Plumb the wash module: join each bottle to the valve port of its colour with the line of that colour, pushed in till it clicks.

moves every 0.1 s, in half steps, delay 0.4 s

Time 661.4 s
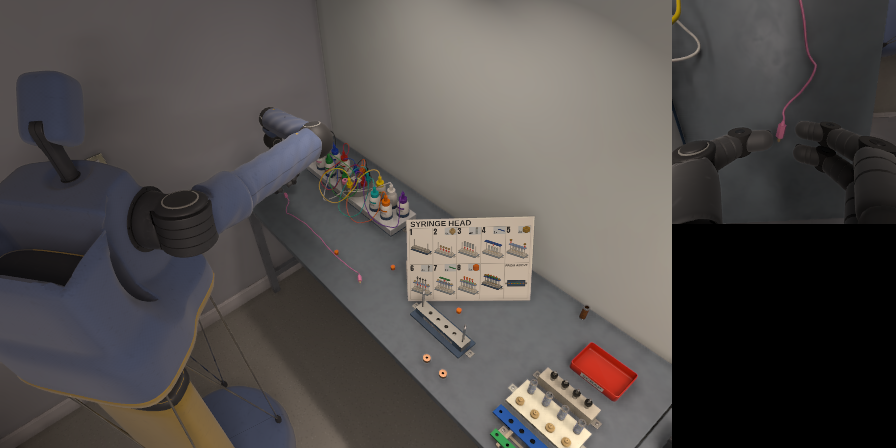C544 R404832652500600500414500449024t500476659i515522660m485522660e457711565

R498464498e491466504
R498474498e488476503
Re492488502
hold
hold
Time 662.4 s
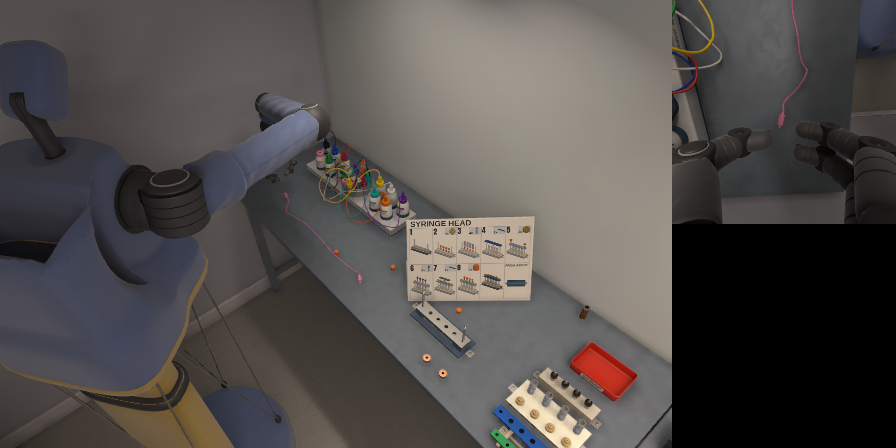C544 R404818652500600500414500449024t500476659i515522660m485522660e457697565

R543440464508532488500m500502500e542430487
R548436459508534490500e544420484
R552434458508536490500e544418478
R558434455508536490500e539416479
R557436453508536490500e540426475
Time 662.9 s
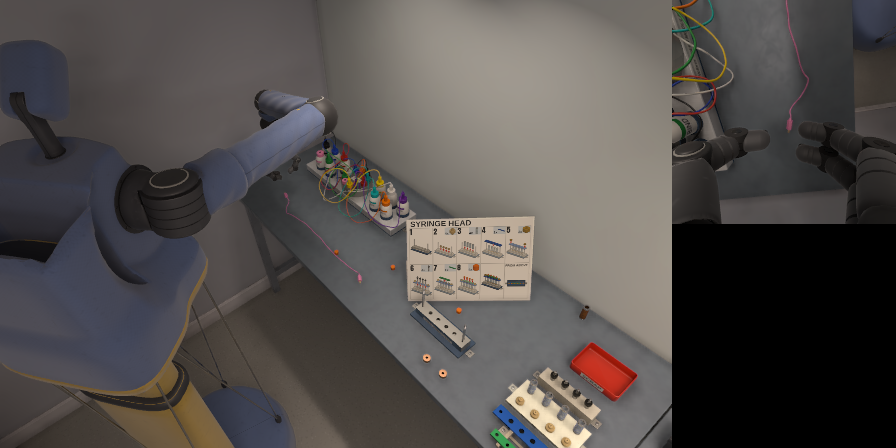C544 R412807646508600505406509468032t500472659i515526660m485526660e466686562

R557438451510536490500
R561440450510536492500e543438462
R564440447511534494500e544436458
R566440447513534493500e540432457
R567446442513534493500e541444452
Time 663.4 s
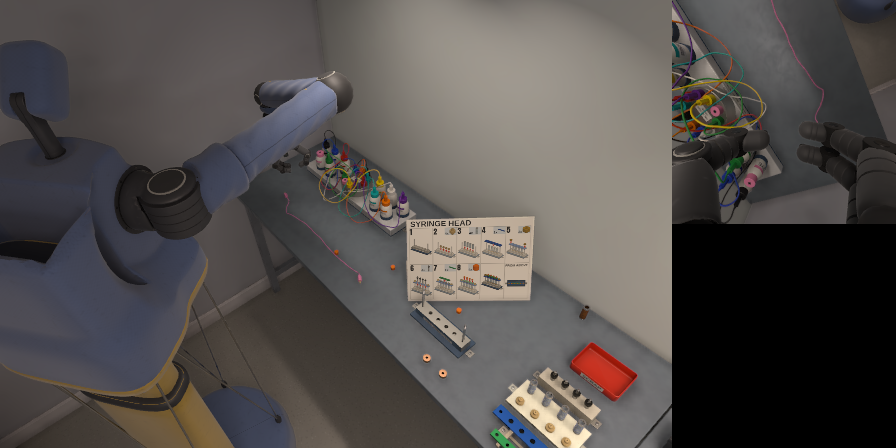C544 R427792635518598510402518500032t500472659i515526660m485527660e479666553

R569444442513536493500e549458442
R575448439511536496500e546448439
R574452437512534497500e545452435
R578452436514532497500e556470420
R581456431514532497500e558488416
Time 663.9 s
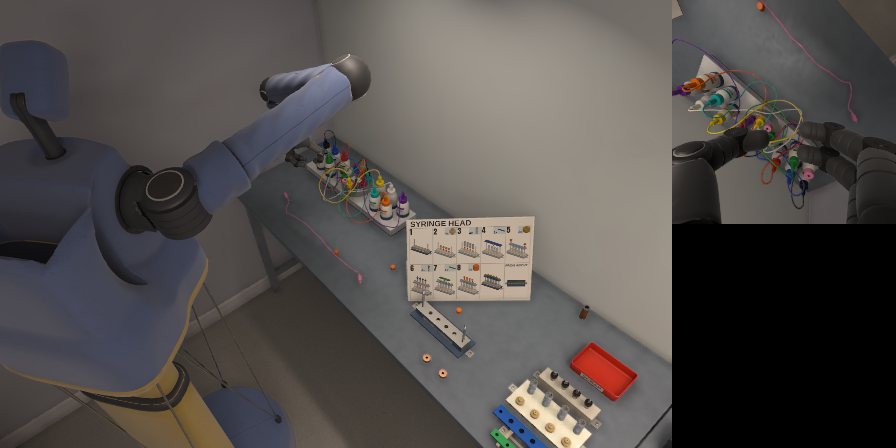C544 R447777620527595516408521534032t500472659i515526660m485527660e493648539

R583460431512532499500e560496407
R585462430513532501500e560502399
R587468428511530502500e557504394
R589470428511530502500e554512390
R591474427511528504500e550520383
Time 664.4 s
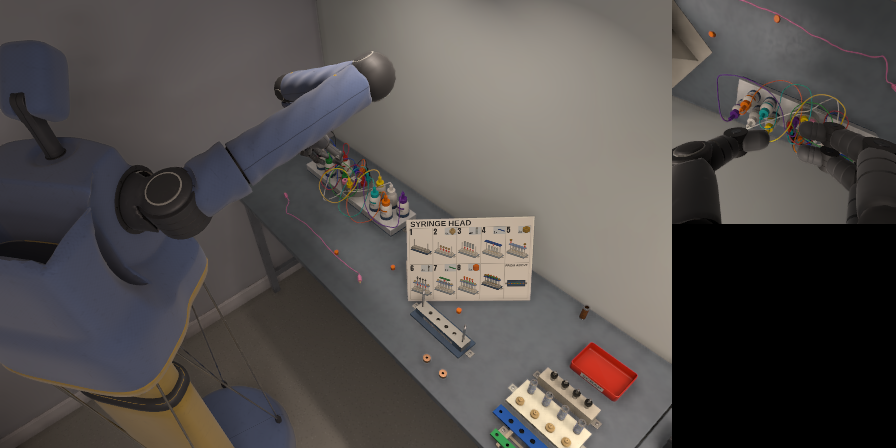C544 R469765603533593518424515563032t500472659i515526660m485527660e508640516

R593476429509526504500e546524380
R593480429508526507500e540528375
R595484428508526507500
R597488430506526507500
R599490429504526509500
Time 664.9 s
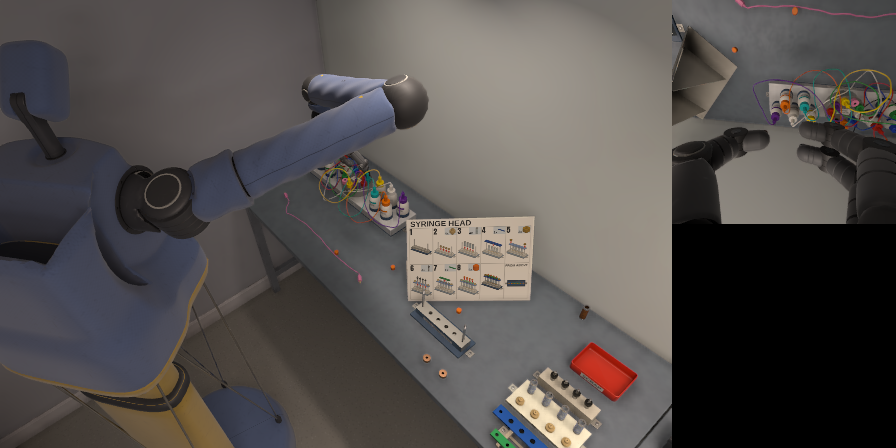C544 R495758584535592519443505582032t500472659i515526660m485527660e522643485

R598492432504524511500
R601494435503524512500
R601498437501524512500
R601500439499522515500
R604506441499522516500
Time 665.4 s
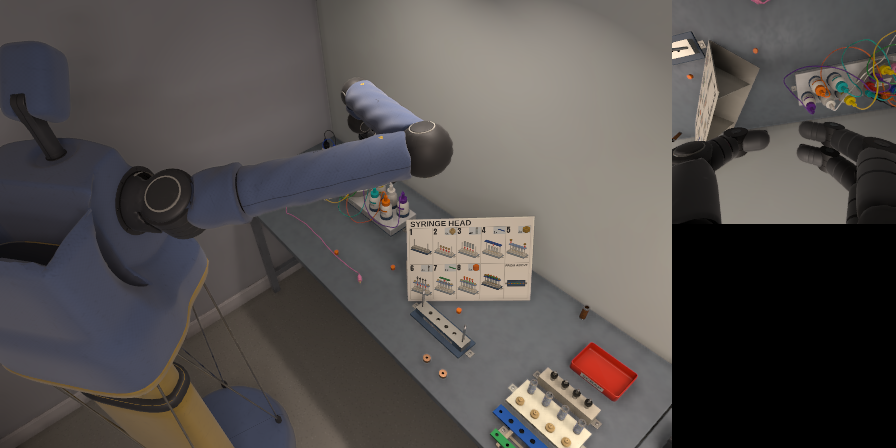C544 R525756563529594516466494594032t500472659i515526660m485527660e529654451

R607510444498522517500
R605518447496522517500
R604524451494522518500e498496511
R601538456492520518500
R590546464491516516500
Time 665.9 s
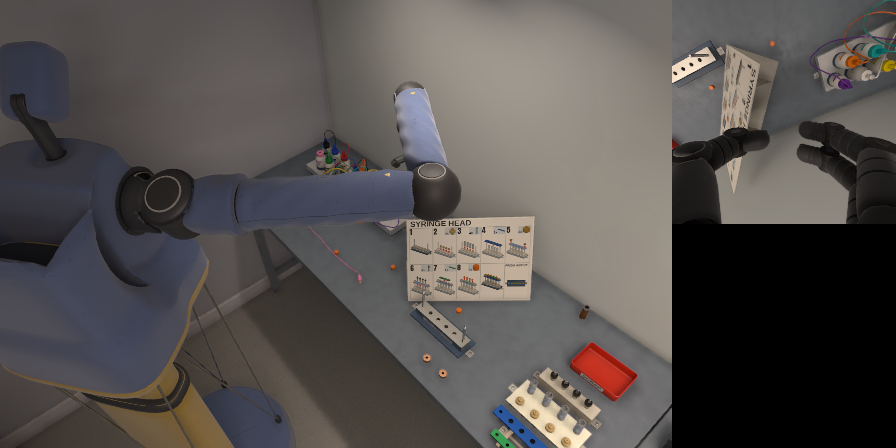C544 R552758549518598510486492599032t500472659i515526660m485527660e530662433

R571558470492512512500
R547560480495510507500
R522548489497506503500
R505532495
R496514499
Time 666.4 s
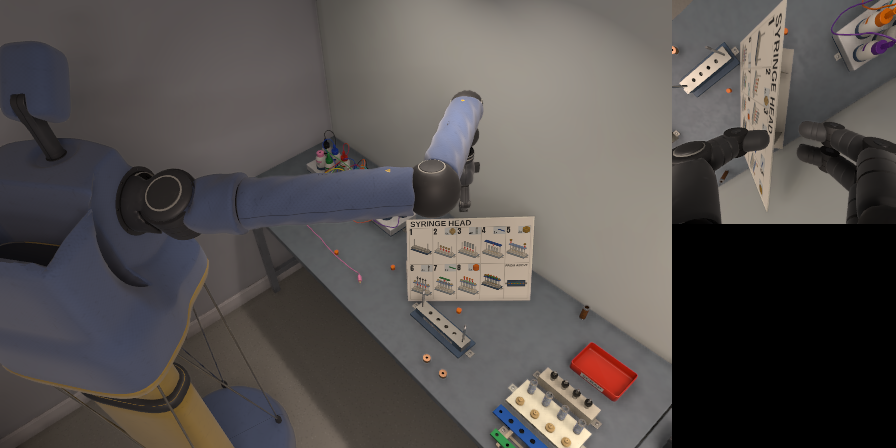C544 R577770538501600501503499600032t500472659i515526660m485527660e530661440

R495502497
hold
hold
hold
hold
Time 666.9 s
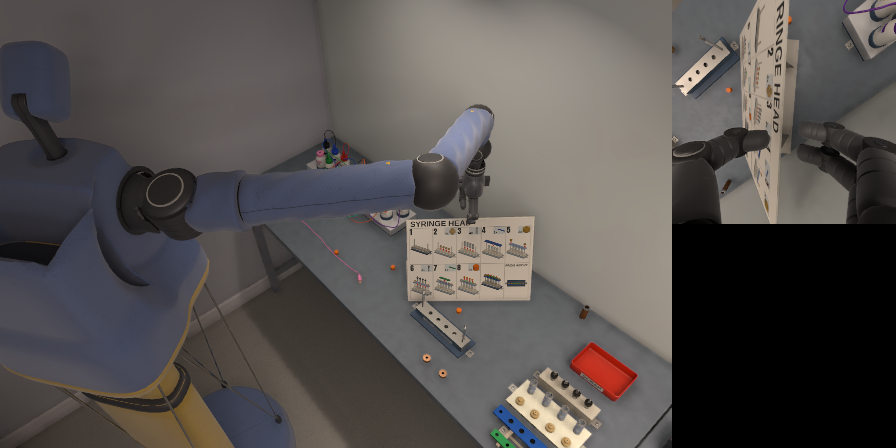C544 R581779536500600500506500600032t500472659i515526660m485527660e530662444

hold
R496494499
hold
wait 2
R495502497t500501500i500499500m500499500
R495510495
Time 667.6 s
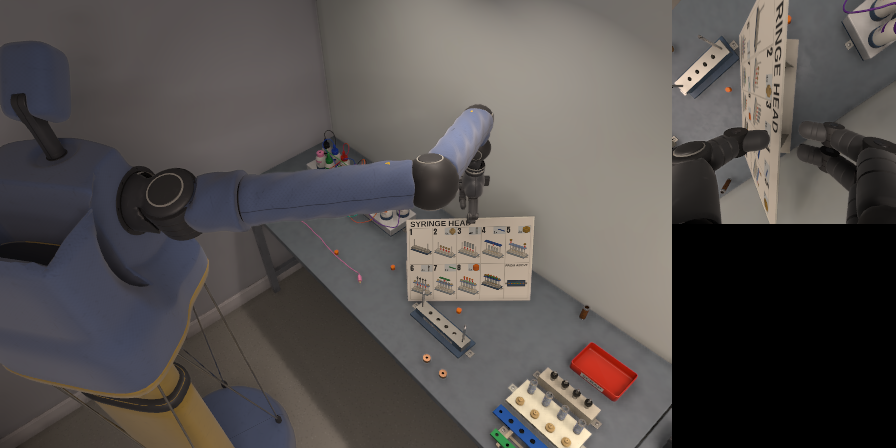C544 R581779537500600500506500600032t500472659i515526660m485527660e530662444

R496516493
R496520491
R495524487e500502508
R497524486e500500510
R497520486
R495518487
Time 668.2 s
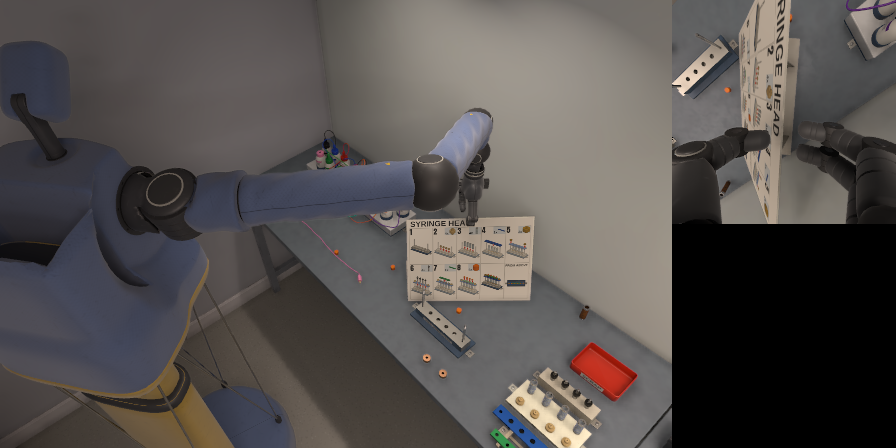C544 R580784535500600500506500600031t500473659i515525660m485526660e530663444

R496514491
R496508493
hold
hold
Rt500504500i500496500m500496500
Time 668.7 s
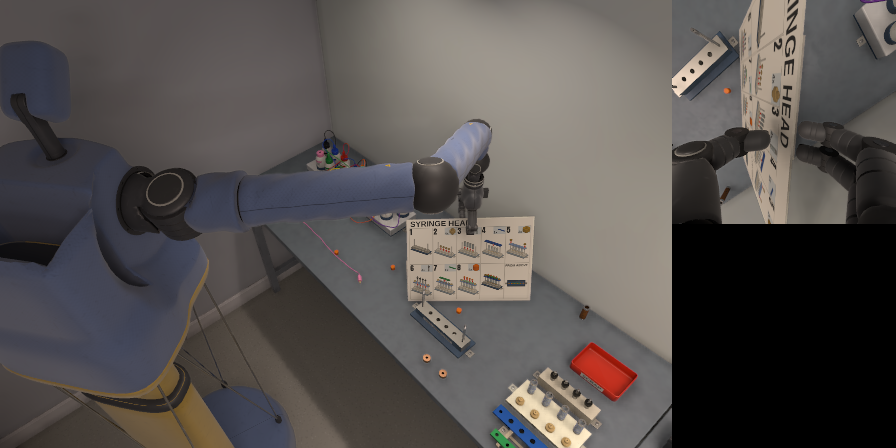C544 R580790533500600500506500600031t500473659i515525660m485526660e530664443

Rt500505500i500495500m500495500
Ri500495500m500495500
Rt500503500i500495500m500495500
Rt500503500i500495500m500495500
Rt500503500i500495500m500495500
Rt500504500i500495500m500495500
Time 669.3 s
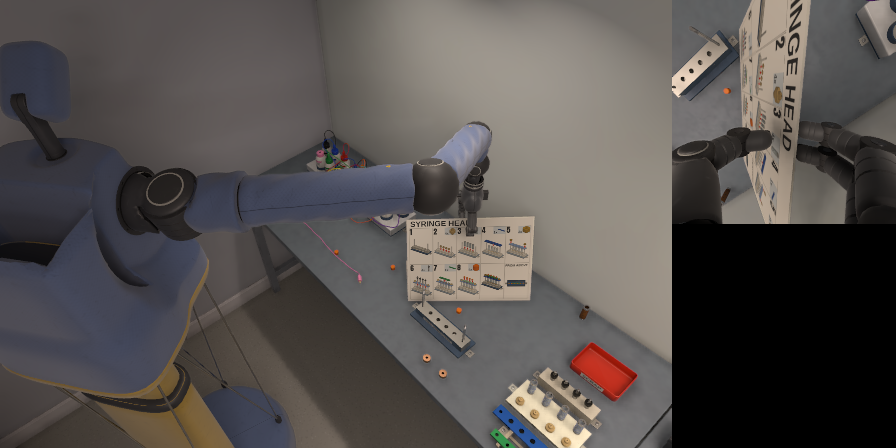C544 R580790532500600500506500600023t500476659i515522660m485522660e530664443

Rt500504500i500495500m500495500
Rt500504500i500500499m500495500
R497496497t500505499m500494499
Rt500505499m500500499
Rt500500499i500499500m500499499
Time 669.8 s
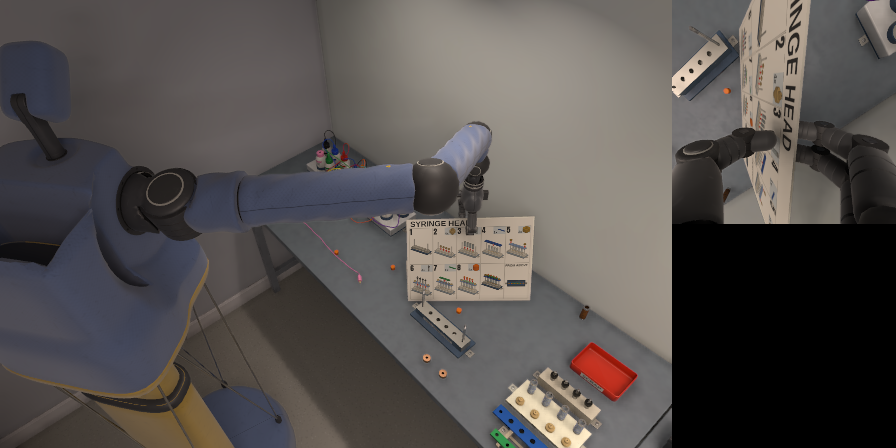C544 R580790532500600500506500600011t500481659i515515661m485515660e530664443

Rt500503497i500496499m500495497
Rt500507495i500492497m500490495
Rt500510493i500491495m500489494
Rt500510494i500492496
Rt500511494i500492496m500489494
hold
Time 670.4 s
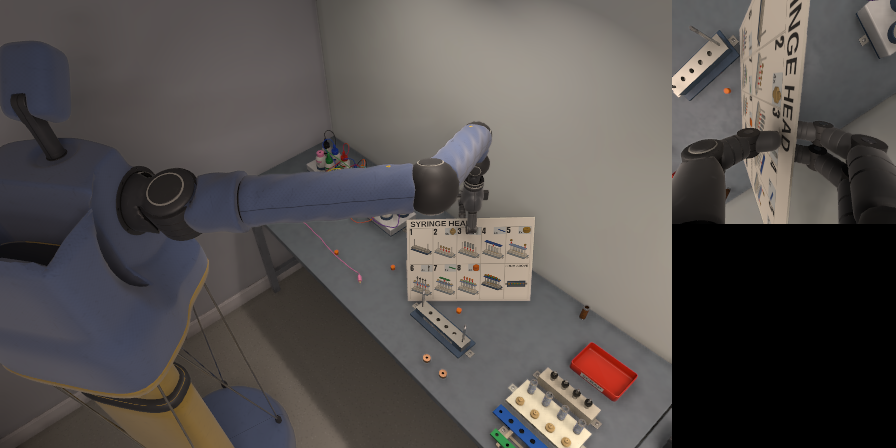C544 R580790532500600500506500600004t500485658i515513659m485512660e530664443

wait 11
R498494498502502500500
R500494498502504500500
R500496498502504500500
R502496498502506500500
R503496497502508500500
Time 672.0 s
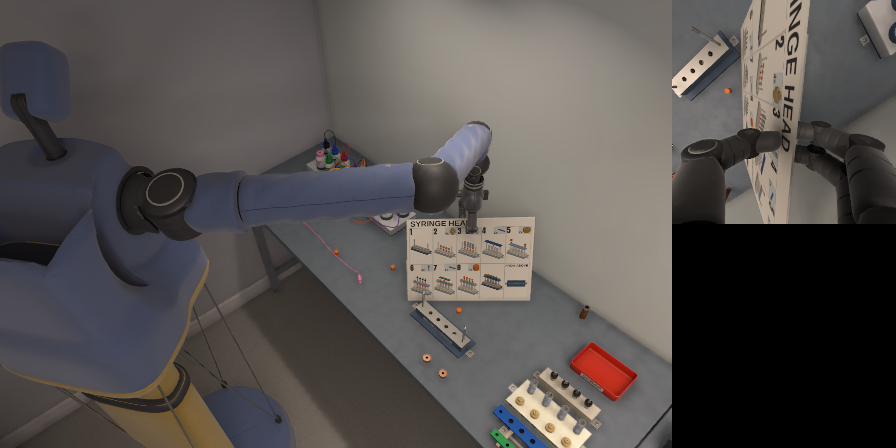C544 R580790532500600499506501600004t500486658i515512659m485511660e530664444

R505496495502510500500
R507496494502512500500
R509496494502514500500
R509498494502516500500
R513498493502516500500
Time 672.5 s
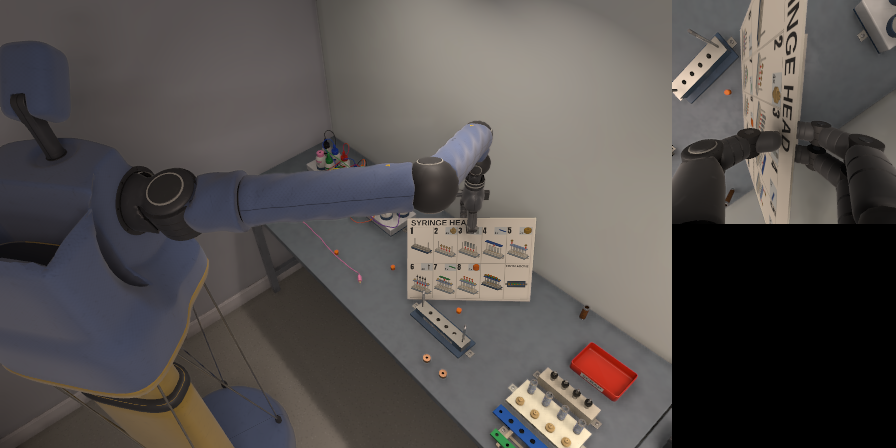C544 R581790532500600499511501599004t500486658i515512659m485512660e530664444

R514498491502516500500t500510495m500487493
R515498493502518500500
R515496493502520500500
R515494495502520500500
R517494492502520500500
